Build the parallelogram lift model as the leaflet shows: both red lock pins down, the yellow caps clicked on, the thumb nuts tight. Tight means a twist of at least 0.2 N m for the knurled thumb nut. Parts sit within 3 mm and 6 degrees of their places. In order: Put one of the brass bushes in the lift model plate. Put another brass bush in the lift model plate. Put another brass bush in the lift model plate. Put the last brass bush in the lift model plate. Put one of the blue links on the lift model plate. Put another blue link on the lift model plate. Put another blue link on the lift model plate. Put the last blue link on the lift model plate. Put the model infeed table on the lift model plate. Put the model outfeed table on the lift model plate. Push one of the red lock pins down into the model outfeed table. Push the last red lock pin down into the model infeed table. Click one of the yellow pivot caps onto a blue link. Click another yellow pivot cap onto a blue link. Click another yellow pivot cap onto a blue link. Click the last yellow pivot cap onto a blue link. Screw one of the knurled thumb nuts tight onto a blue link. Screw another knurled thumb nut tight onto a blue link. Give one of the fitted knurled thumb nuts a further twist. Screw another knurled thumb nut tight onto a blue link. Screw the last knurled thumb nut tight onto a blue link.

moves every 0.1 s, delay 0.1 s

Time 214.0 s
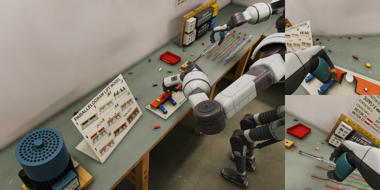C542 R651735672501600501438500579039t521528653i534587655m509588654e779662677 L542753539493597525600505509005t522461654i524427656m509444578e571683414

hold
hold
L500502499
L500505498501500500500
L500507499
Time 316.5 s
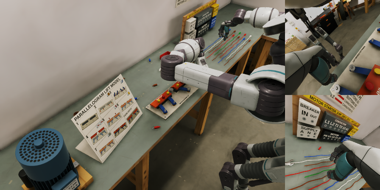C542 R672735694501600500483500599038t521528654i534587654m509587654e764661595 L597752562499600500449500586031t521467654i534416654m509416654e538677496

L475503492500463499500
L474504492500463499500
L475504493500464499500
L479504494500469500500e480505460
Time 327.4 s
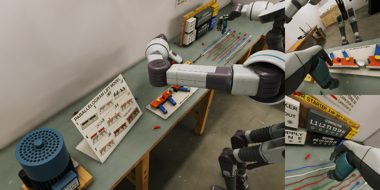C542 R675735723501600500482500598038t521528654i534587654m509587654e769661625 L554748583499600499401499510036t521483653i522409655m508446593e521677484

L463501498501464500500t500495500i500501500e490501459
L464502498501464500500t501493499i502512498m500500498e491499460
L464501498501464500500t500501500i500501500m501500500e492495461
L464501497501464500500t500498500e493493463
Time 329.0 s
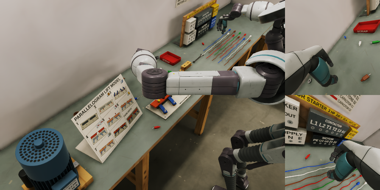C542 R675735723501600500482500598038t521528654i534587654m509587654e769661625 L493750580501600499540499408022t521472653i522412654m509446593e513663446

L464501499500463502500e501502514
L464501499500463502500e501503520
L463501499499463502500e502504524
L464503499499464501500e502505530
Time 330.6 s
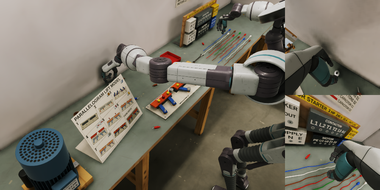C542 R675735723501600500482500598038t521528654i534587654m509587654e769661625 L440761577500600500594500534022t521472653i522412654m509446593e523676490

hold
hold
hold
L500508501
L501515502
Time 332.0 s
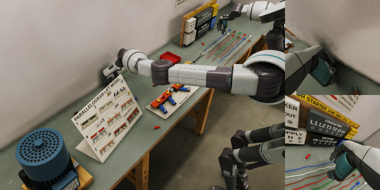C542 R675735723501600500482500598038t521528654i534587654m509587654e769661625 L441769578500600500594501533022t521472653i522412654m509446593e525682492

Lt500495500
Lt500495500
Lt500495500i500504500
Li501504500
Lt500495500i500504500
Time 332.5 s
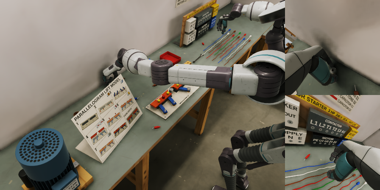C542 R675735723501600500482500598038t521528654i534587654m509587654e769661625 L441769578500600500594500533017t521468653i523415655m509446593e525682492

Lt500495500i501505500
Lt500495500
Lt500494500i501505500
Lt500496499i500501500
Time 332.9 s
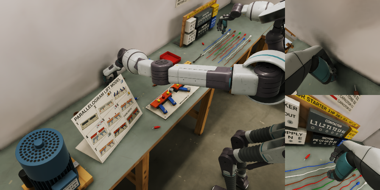C542 R675735723501600500482500598038t521528654i534587654m509587654e769661625 L441769578500600500594500533011t521464654i523419655m509446593e525682492

Lt500494498i500505499m500500499
Lt501490497i501509497m500500496
Lt502487496i502512496
Li502512497m500500496
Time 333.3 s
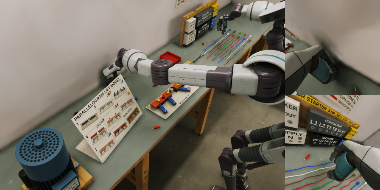C542 R675735723501600500482500598038t521528654i534587654m509587654e769661625 L441769578499600500594501533009t521463653i523420655m509446592e525682492

Lm500500496
Lt501488497m500500496
Lm500500496
hold
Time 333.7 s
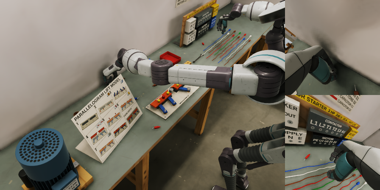C542 R675735723501600500482500598038t521528654i534587654m509587654e769661625 L441769578499600500594501534008t521462653i524421655m509446586e525682492

L500501500m500500496
L500494500e498493499
L501483500m500500496e496487495
L503467497e491479487
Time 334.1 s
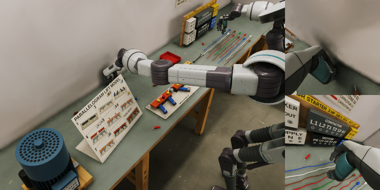C542 R675735723501600500482500598038t521528654i534587654m509587654e769661625 L441769578500600500594500533008t521462653i524421655m509445582e525681492

L507457492t502488497m500499498e487474477
L515453484e483471464
L523457475e482471454
L532467465e483476446
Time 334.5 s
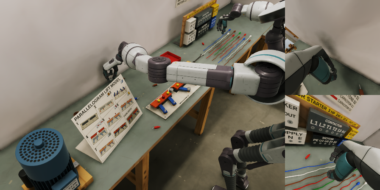C542 R675735723501600500482500598038t521528654i534587654m509587654e769661625 L444753575499600500594501533009t521462653i524421655m509445579e520671483

L538478458e487482441
L542489455e491489441
L544495455e494492446
L547501456e497496450
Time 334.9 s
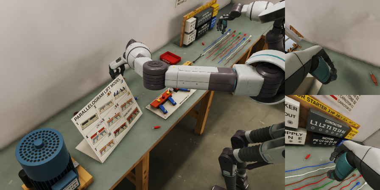C542 R675735723501600500482500598038t521528654i534587654m509587654e769660625 L458742559498600500594502533009t521462653i524421655m509445579e514663459

L548501459e499497455
L549500462499502498500e501497458
L549501466499506498500e503499460
L543500474499518498500e505497456
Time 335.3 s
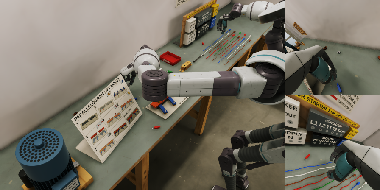C542 R675735723501600500482500598038t521528654i534587654m509587654e769661625 L478743542498600500595501532009t521462653i524421655m509445579e513661439

L537501480499529498500e507496453
L535502483499535499500e509497450
L534500485500537499500e511495450
L535500487500537499500
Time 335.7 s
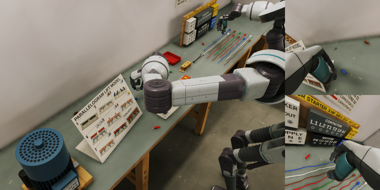C542 R675735723501600500482500598038t521528654i534587654m509587654e769660625 L494742533499600500600501498009t521462653i524421655m509445579e516660420

L535500489500537499500
L535499491501537499500
L536501491501537498500e515496462
L536500493501537498500
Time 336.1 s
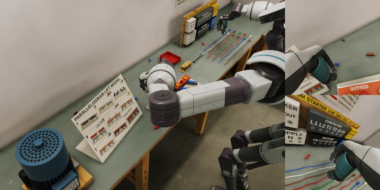C542 R675735723501600500482500598038t521528654i534587654m509587654e769661625 L508742528499600499585501448009t521462653i524421655m509445579e521660402

L536500495501537499500
L536500496501537499500
L536501495501537499500e509496485
L536501496500537499500e505494490
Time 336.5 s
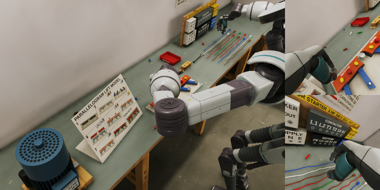C542 R675735723501600500482500598038t521528654i534587654m509587654e769661625 L523743525499600499548500412009t521462653i524421655m509445579e526659391

L535503496500537499500e502494496
L535507496500537498500e499498501
L534507497501536498500e496495508
L533513497500536498500
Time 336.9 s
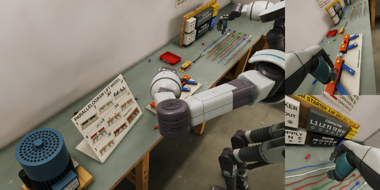C542 R675735723501600500482500598038t521528654i534587654m509587654e769660625 L538744523499600499497499400009t521462653i524421655m509445579e527657389

L529516497500535499500
L521518499500530499500
L512519499500524499500
L505515500500517499500
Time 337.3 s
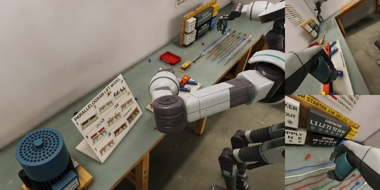C542 R675735723501600500482500598038t521528654i534587654m509587654e769660625 L550750522499600500451500413009t521462653i524421655m509445579e524658395

L501510500500511499500
L500506500500506499500
L500504500500503500500
hold
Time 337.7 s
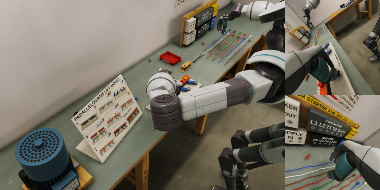C542 R675735723501600500482500598038t521528654i534587654m509587654e769660625 L551755522501600500436500423009t521462653i524421655m509445579e522660400

hold
hold
L500503500
L500506500501500500500e499498503
L500507500e499498503
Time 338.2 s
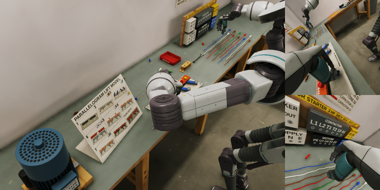C542 R675735723501600500482500598038t521528654i534587654m509587654e769660625 L551755522500600500435500424009t521462653i524421655m509445579e522661400

L500505500e500502500
L500505500e500504501
L500506500t503488497e499502502
L499506500
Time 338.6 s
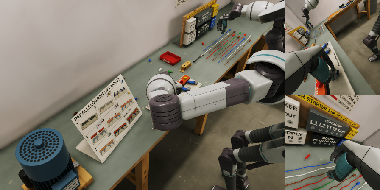C542 R675735723501600500482500598038t521528654i534587654m509587654e769661625 L551758522500600501435501424009t521462653i524421655m509445579e521661401

L500506500t502491498i501509497
L500504500t500497499i500503499
Lt499500500i500499500
Lt499501500
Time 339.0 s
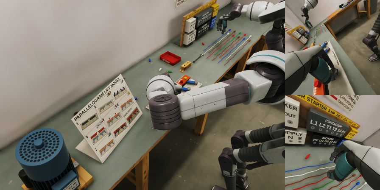C542 R675735723501600500482500598038t521528654i534587654m509587654e769661625 L551760522500600501435501424009t522462653i523420655m509445579e521662402

Lt499501500
Lt500501500i500499500
Lt500503500i500497500
Lt500507500i499493500m500501504
Lt500507500m500501508
Li499497500m500502509
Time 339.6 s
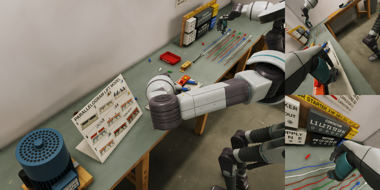C542 R675735723501600500482500598038t521528654i534587654m509587654e769661625 L551760522500600501435501424018t521468653i523414655m509445581e521662402

Lm500500508
Lm500500506
Lm500500503
Lm500500502
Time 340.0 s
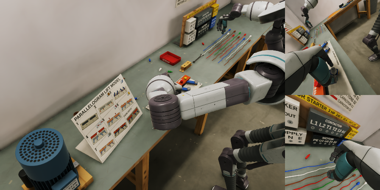C542 R675735723501600500482500598038t521528654i534587654m509587654e769661625 L551760522500600501435501424021t521471653i522412655m509446591e521662402

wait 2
L500494500t500502500i500499500
L500487500
L500481500
L500480500
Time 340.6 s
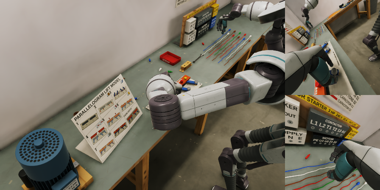C542 R675735723501600500482500598038t521528654i534587654m509587654e769661625 L551758522500600501435501424023t521472653i522411655m509446592e521661401

L500483500
L500488500
hold
L500498500
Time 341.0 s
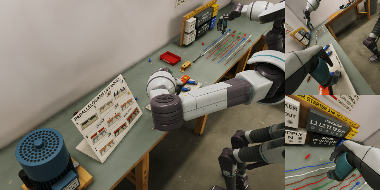C542 R675735723501600500482500598038t521528654i534587654m509587654e769661625 L551751522500600501435501424024t521473653i522411655m509446592e522659399

L500500500
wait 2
Lt500504501i500494501m499500506
Lt500517502i502482502m498493527
Lt500530501i505472501m497465553
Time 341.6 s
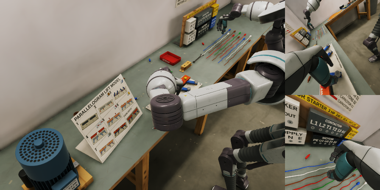C542 R675735723501600500482500598038t521528654i534587654m509587654e769661625 L551750522500600501435501424025t521473653i522410655m509446594e522659399

Lt501532499i508470499m500437554
Lt501525496i506479497m502434532
Li507487497m502460508
Lm502480500
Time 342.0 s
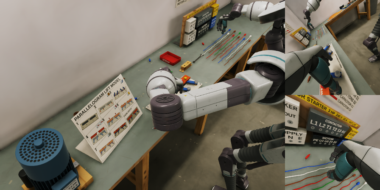C542 R675735723501600500482500598038t521528654i534587654m509587654e769661625 L551750522500600501435501424104t522507654i530376655m507390655e522659399

hold
Lt500501500
hold
Lt500498501i500501501
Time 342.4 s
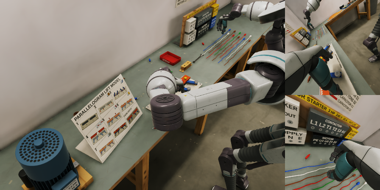C542 R675735723501600500482500598038t521528654i534587654m509587654e769661625 L551750522500600501435501424119t522514651i534370654m509370655e522659399

L500500500500501500500t500489502i500507501m500503500
L500500500500503500500t500486502i500511501m500507500
L500500500500504500500t500485501i500511500m500510500
L500500500500504500500t500489500m500511500
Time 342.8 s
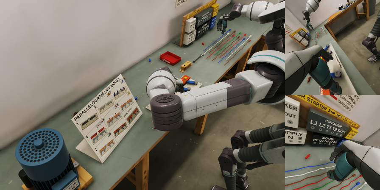C542 R675735723501600500482500598038t521528654i534587654m509587654e769661625 L551750522500600501433501426104t522502654i534381656m509375655e522659399

L500500500500503500500t500491500i500505499m500511500e499498504
L500500500500503500500t500491500i500507500m500511500e499497504
L500500500500505500500t500490500i500510500m500511500
L501501500500507500500t500490500i500511500m500511500
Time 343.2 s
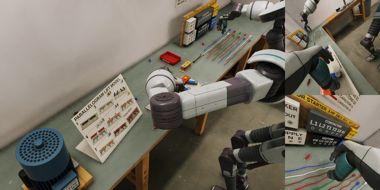C542 R675735723501600500482500598038t521528654i534587654m509587654e769660625 L551750522500600501429501429080t522490654i534389655m509389655e522659400

L500500500500508501500t500491500i500511500m500511500
L500499500499508500500t500492500i500511500m500511500
L500499500499508500500t500492500i500511500m500511500
L500499501500507500500t500492500i500511500m500511500
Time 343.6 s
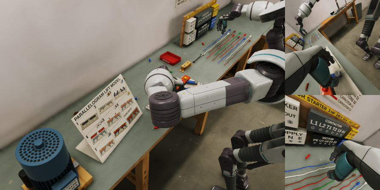C542 R675735723501600500482500598038t521528654i534587654m509587654e769660625 L551750522500600501422501438056t522479654i534403655m509403655e521659403

L500500501500507500500t500491500i500511500m500511500
L500500500499506500500t500497500i500505500m500506500
L500500500499506500500t500496500i500505500m500505500
L500500500500506500500t500499499i500502499m500502499
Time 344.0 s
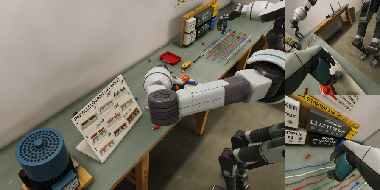C542 R675735723501600500482500598038t521528654i534587654m509587654e769660625 L551750522500600500416500445037t522471654i534414655m509414655e520660406

L500500500500506500500t500494499i500504499m500503499e497496508
L500500500500506500500t500498500i500501500m500501500
L500499501499505500500t500497499i500501500m500502500
Lt499501500i500499500m500499500
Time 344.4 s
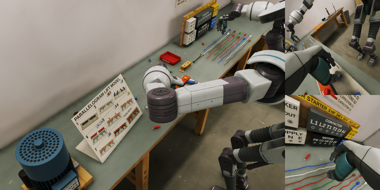C542 R675735723501600500482500598038t521528654i534587654m509587654e769661625 L551750522500600501412500453030t522467653i534417654m509417654e519659408

L500500500500502500500m500499500
L500501499500502500500
L500500500500502500500
L500500501500502500500
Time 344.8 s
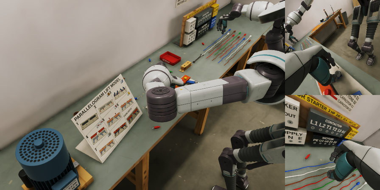C542 R675735723501600500482500598038t521528654i534587654m509587654e769661625 L551750522500600500410500456031t521468653i534416654m509416654e518659410

hold
L500500500500501500500
hold
L500500500500501500500
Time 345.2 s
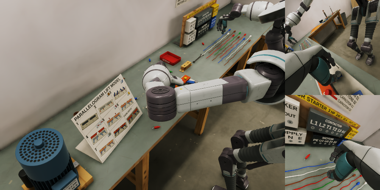C542 R675735723501600500482500598038t521528654i534587654m509587654e769661625 L551750523500600500409500458031t521468653i534416654m509416654e518659410

hold
hold
hold
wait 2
L500507499
